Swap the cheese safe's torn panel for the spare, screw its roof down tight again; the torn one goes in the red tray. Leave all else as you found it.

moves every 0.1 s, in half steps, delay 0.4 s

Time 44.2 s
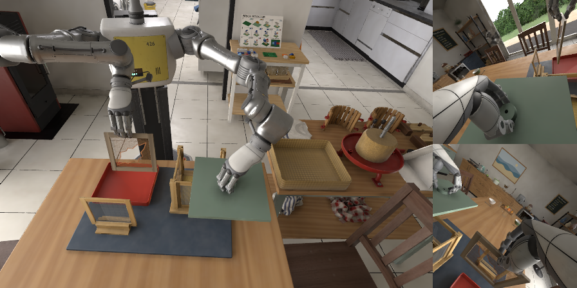C541 R432624405500598479509479403001t517541634i525560635m506558635r489556631e345563419 L518640370490599503574505567033t515474634i525425635m507425635r489429631e537593470

R466598524485502501500t500513496e533558487 Lt497477493
R475588521487500501500t500514495e555532489 Lt497477493
R488576520489500502500t500514495e570518488 Lt497477493
R496562530490502500500t500513495e590520490 Lt497477493
R500552547488504500500t500513495e604536493 Lt497477493
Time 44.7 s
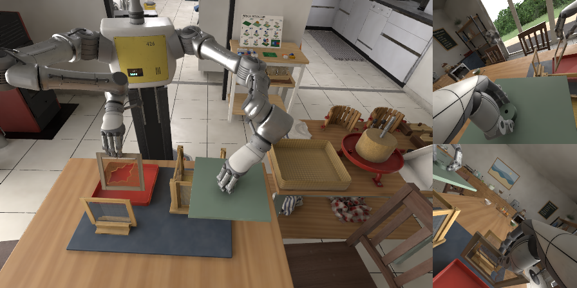C541 R417652407499593464509464407001t517541634i525560635m506558635r489556631e343579416 L518640370490599503574505567033t515474634i525425635m507425635r489429631e537593470

R502550560486504499500t500514495e616548500 Lt497477493
R502554562486504499500t500514495r500499500e676524518 Lt497477493
R501556555486506499500t500509497i499496499m500497499e723504546 Lt497477493
R500556547486506499500t500502499i500499500m500499500r500501500e712516571 Lt497477493
R501558543488506500500t500501499i500501500m500501500e655544571 Lt497477493
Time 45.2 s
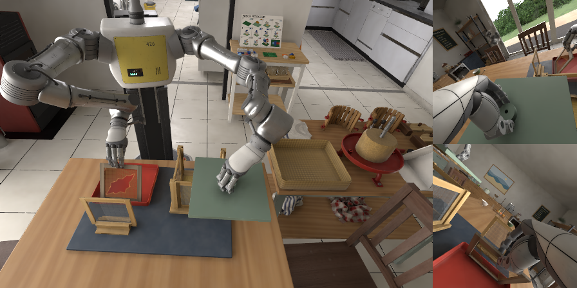C541 R414672414499589454508454412001t517541634i525560635m506558635r489556631e363587413 L518640370490599503574505567033t515474634i525425635m507425635r489429631e537593470

R499556535494506501500i500502500r500501500e593554556 Lt497477493
R495550525498506500500t500501500i500502500m500501500r500502500e546548534 Lt497477493
R495536515t500501500i500502500e518530514 Lt497477493
R498520510502504500500t500498499i500504500m500503499r500504500 Lt497477493
R499508504t499494500i500508501m500509500r500509500 Lt497477493
